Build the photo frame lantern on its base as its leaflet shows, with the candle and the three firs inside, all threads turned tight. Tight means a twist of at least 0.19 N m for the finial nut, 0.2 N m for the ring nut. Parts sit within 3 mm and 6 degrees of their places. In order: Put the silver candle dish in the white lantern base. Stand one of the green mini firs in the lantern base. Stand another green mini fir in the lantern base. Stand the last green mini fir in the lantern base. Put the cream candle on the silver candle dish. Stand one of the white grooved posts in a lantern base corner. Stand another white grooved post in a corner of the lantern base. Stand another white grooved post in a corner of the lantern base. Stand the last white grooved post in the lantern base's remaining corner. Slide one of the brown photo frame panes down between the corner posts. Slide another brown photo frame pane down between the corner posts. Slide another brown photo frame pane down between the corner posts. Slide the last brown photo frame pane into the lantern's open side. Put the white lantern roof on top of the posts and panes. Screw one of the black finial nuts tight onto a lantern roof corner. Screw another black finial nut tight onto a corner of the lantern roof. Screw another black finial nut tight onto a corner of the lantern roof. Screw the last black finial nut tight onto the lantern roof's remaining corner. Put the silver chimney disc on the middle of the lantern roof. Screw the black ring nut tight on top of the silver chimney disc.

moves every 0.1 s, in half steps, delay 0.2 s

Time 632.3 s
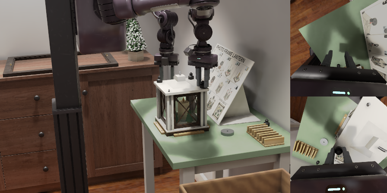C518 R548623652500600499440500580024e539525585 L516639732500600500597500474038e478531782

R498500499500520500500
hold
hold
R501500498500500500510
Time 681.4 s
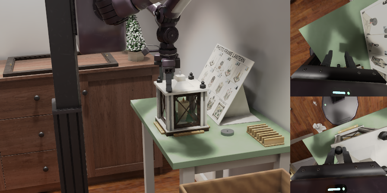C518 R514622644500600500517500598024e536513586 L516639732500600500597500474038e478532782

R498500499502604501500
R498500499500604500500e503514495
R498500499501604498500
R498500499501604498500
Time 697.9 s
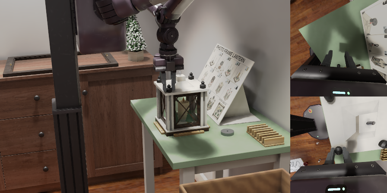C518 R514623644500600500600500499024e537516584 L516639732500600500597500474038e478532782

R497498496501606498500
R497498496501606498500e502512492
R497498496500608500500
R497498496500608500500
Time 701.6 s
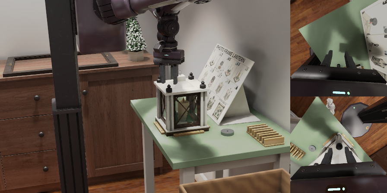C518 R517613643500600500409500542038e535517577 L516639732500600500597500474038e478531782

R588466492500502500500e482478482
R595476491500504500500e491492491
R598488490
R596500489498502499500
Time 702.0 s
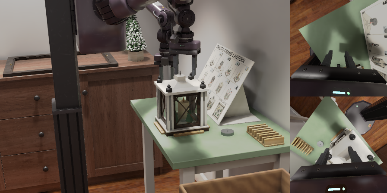C518 R535606642499600500410499544068e531511573 L516639732500600500597500474038e478531782

R595514491499504497500
R590532493e516514525
R581550493501502498500e521524529
R567566492500502500500e525542529
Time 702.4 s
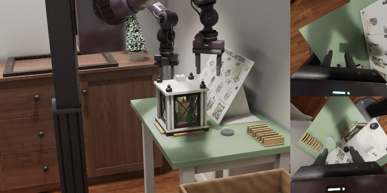C518 R557609641499600500411500546068e533513576 L516639732500600500597500474038e478532782

R552582496
R536592496501502498500
R522596498
R509600500
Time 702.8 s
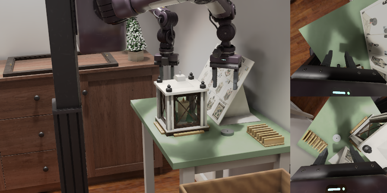C518 R570627640499600500412499547068e538523582 L516639732500600500597500474038e478531782

R500602500e514554530
R497600501e512554533
R497594501e509556534
R496578498
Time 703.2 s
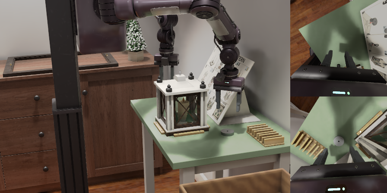C518 R572649640499600500412499547068e540535588 L516639732500600500597500474038e477532782

R496554498
R497530501
R497510501
hold
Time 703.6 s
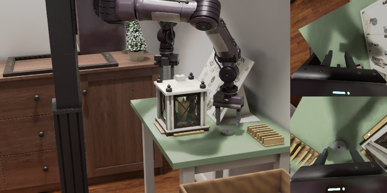C518 R571662640499600500412499547068e541543592 L516639732500600500597500474038e478531782

hold
R498510499
R498522499
R498526499498500499500e497528510
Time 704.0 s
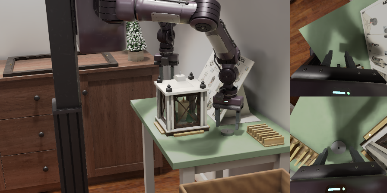C518 R571664640500600500412500547068e541544592 L516639732500600500597500474038e478531782

R498524499e496532507
R497514501
R498502499
hold
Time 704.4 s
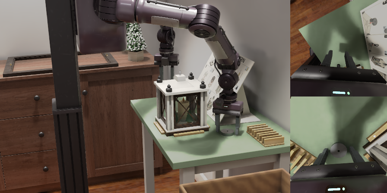C518 R571669640500600499412500547068e540549593 L516639732500600500597500474038e477532782

R496498498500500500460
R498498499500500500460
R498498499500500500460
R498498499500500500460
R498500499501500498460
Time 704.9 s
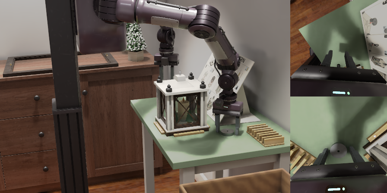C518 R571669640500600499412500547055e540549593 L516639732500600500597500474038e478532782

R498498499501500498490
R496500498500500500490
R498500499500500500490
hold
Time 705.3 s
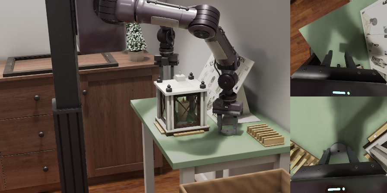C518 R571669640500600500412501547049e540549593 L516639732500600500597500474038e478532782

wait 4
R498482499
R498462499
R499436497
R499416497
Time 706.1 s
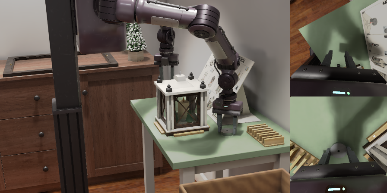C518 R571666640500600500412501547049e540547591 L516639732500600500597500474038e478532782

R498402499e500444479
R496398498e497440480
R498396499e493446478
R498398499e492450485
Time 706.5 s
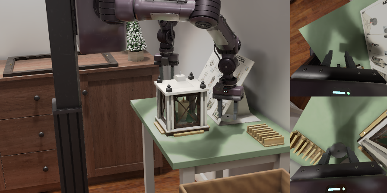C518 R571647640501600500412501547049e540535585 L516639732500600500597500474038e477532782

R491400504e492452489
R479402509e491456491
R463410519e491458495
R447420528e490446506
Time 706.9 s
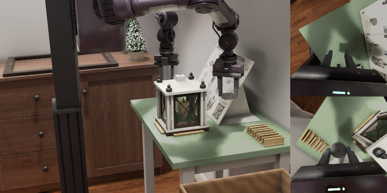C518 R570625641501600500412501547049e537524580 L516639732500600500597500474038e478531782

R431434536e493450514
R423448543e494454520
R417460547e496458529
R414470547e500470534
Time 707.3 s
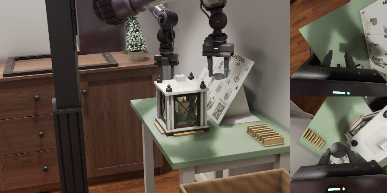C518 R558608647501600500412501547049e535513582 L516639732500600500597500474038e478531782

R412480546e505484537
R412486546e504480545
R421498542e501476550
R434506535e503488547
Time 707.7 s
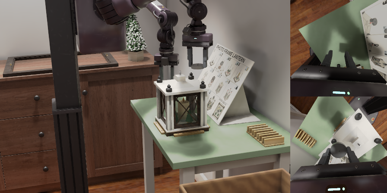C518 R539603658501600499412501547049e535507590 L516639732500600500597500474038e478531782

R460514520e507504529
R485518508e508512515
R496512500e504508505
R498502495502500501500
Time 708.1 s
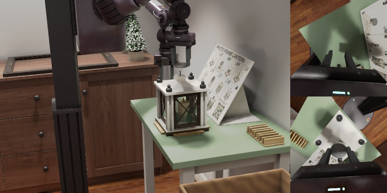C518 R527605665500600499412501547049e536506598 L516639732500600500597500474038e478531782

hold
hold
R496502500
R496508500
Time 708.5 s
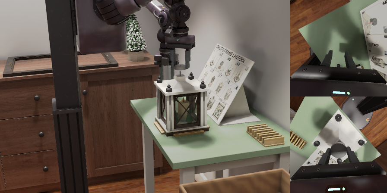C518 R527606664500600500412500547049e536506597 L516639732500600500597500474038e478532782

R498510499
R498512499
R497510496
R497508496
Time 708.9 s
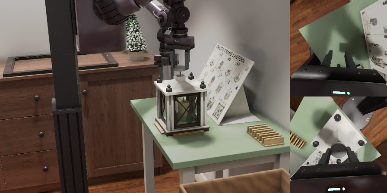C518 R527607665500600500412500547049e537508598 L516639732500600500597500474038e478532782

hold
R498500499
hold
hold
